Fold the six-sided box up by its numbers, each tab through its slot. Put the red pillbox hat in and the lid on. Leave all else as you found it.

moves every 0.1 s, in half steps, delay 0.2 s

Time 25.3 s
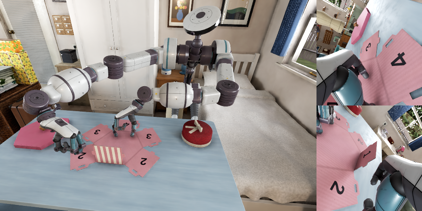C531 R405638372500594467597492479023t524528633i525589635m508555593e431577487 L456649421501588453600503509043t515485651i522397653m508446593e595595446

R493530519 Li500500501
hold
hold
hold
hold
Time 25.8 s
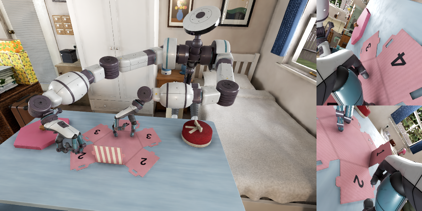C531 R403644378501594465598491481023t524528633i525589635m508555593e425579494 L456649421500588453600504508042t514484651i521397653m508446593e596595446

hold
R499528496t500497500i500503500 Lt505497501i501499500
R501550494t500495502i499505502
R499556496
R499540496
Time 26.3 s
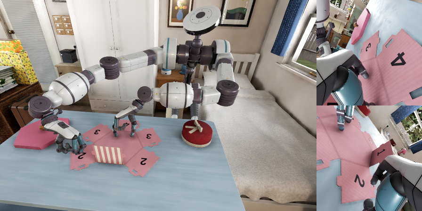C531 R403648378501594465598491481027t524525634i525591635m508555593e426581493 L456649421501588453600504508042t514484652i521397653m508446593e596595446

R506522501t500499500 Lt504498500
R517518504
R518516503t502498501 Li501499500
R514514504t503498502
R510508502 Lt504499501
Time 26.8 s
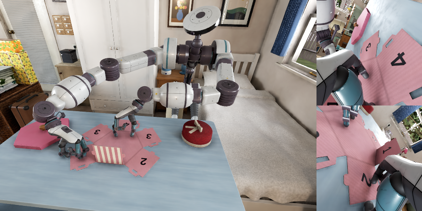C531 R405651379501594465598492480030t521523634i524593636m508555593e424582496 L456649421501588453600504508042t514484651i521397653m508446593e596595446

R508500501500500497500t505499501
R508494501t507500501 Li501498500
R508484501501500494500
R510470502499500493500t508503499
R514456504499502493500t508504497
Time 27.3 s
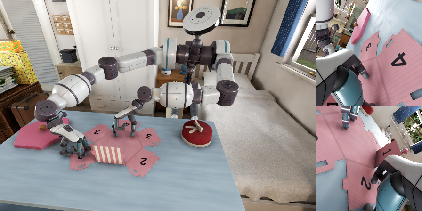C531 R406650379502594465598491481034t521520637i524594637m508555593e422580498 L456649420501588453600504509043t514485651i522398653m508446593e596595446

R522448508499502493500
R530442511501502492500t507505496 Li500496501
R538446515499500490500
R547454518499500490500t506505497 Lt505494500i500495501
R552464522499502490500 Lt505493500
